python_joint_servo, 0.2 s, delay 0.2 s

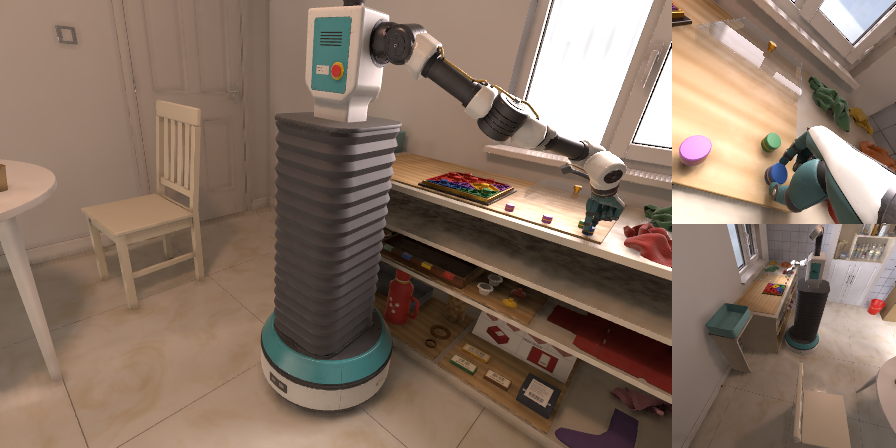R joints 9 60 45 82 -42 -34, 345 -732 837, 2 0 -100, 96 -28 2, 15, tips 16 25 125, 15 66 126, 6 44 74, -10 40 66, -21 39 60. Torso joints 409. Base. Camera -940 -750 1215, 72 57 -40, 65 -76 7
arm.servo_j([0.161, 1.044, 0.793, 1.433, -0.735, -0.589])
arm.gripper.move(0.015)
arm.move_thumb(0.016, 0.025, 0.125)
arm.move_index(0.015, 0.066, 0.126)
arm.move_middle(0.006, 0.044, 0.074)
arm.move_ring(-0.010, 0.040, 0.066)
arm.move_little(-0.021, 0.039, 0.060)
torso.move(0.409)
base.move(0.000, 0.000, 0.000)

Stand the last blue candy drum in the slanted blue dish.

arm.servo_j([0.113, 1.074, 0.847, 1.447, -0.729, -0.541])
arm.gripper.move(0.000)
arm.move_thumb(0.016, 0.033, 0.123)
arm.move_index(0.016, 0.058, 0.123)
arm.move_middle(0.006, 0.044, 0.069)
arm.move_ring(-0.010, 0.040, 0.062)
arm.move_little(-0.020, 0.039, 0.055)
